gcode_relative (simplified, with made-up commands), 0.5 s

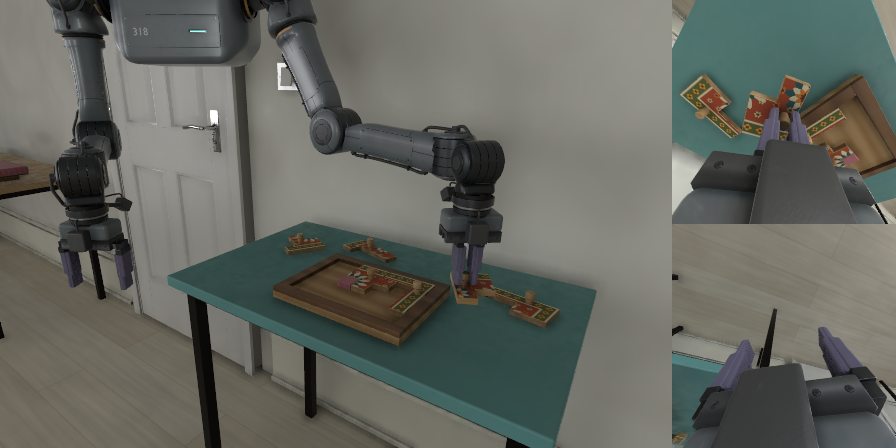R 387 -60 66, 0 0 -100, 0 -100 0, 94. L 374 635 104, -1 0 -100, 12 -99 0, 16. Base. Camera 1090 467 434, -94 -9 -32, -9 100 0

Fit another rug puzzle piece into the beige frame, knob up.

T2 G91 G1 X-11.5 Y-42.6 Z-0.3 A0.0 B-0.2 C37.3 S0.0
